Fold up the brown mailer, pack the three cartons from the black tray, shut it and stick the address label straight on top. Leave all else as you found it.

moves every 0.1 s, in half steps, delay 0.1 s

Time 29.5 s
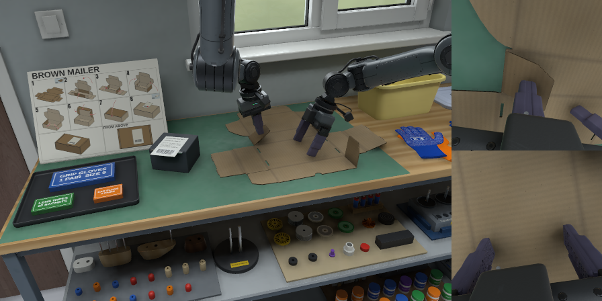C530 R551642499459591489475500597094e626557450 L519638519521598505595478524000e490555437

L508520502502500496500
L500500500
L487466495499500502500
L469432490498500508500
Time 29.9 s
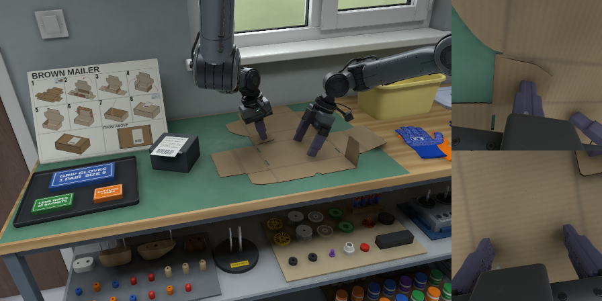C530 R551642499459591489475500597094e626557450 L521642519524597507594475524000e489555438

L445414484497500510500
L424414473496500512500
L407448449495500513500
L401486425495500513500e523506444
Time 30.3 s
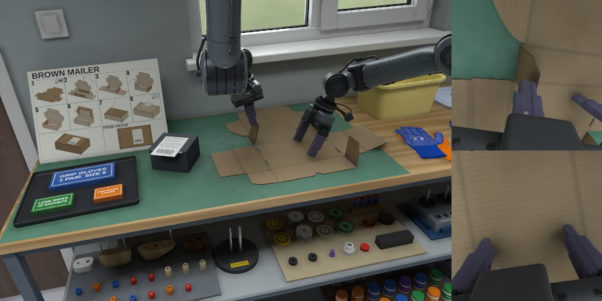C530 R551642499459591489475500597094e626557450 L510624516518598505595481524000e494557432

Re495502497 L400512411495500513500e494504429
L405528407495500513500
L414546410495500513500
L431564416498500512500
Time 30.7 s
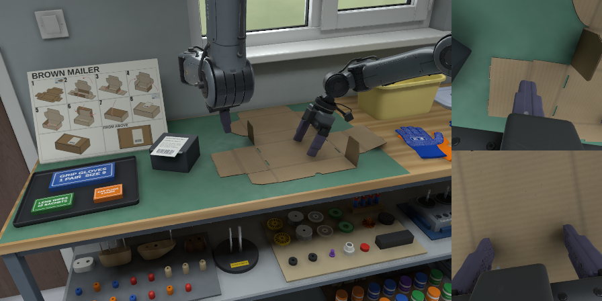C530 R551642499459591489475500597094e625557449 L489625497509600503597491525000e493557418

L450572428498500512500
L468568445497500510500
L487548473
L499528493
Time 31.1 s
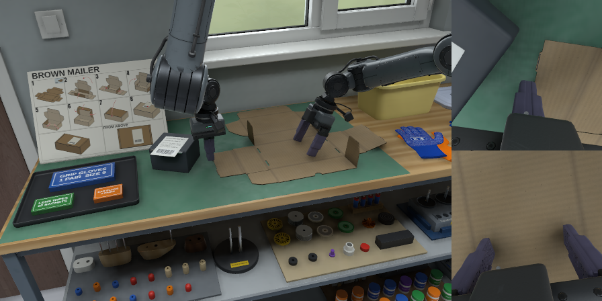C530 R551642499459591489475500597094e626557449 L477640482500600500597500525000e472552403

L512514504
L516506504
L512500504
L504498502
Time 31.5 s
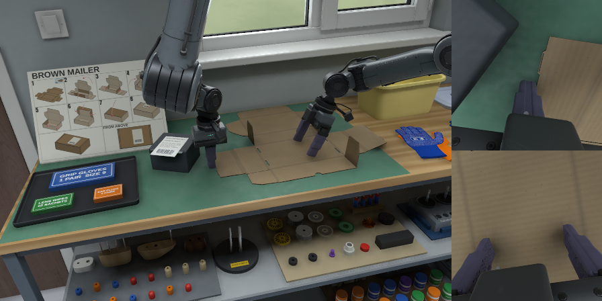C530 R551642499459591489475500597094e626557449 L479644481499600500597500525000e471552404

L505488503
L505478503
L510470503
L516464504
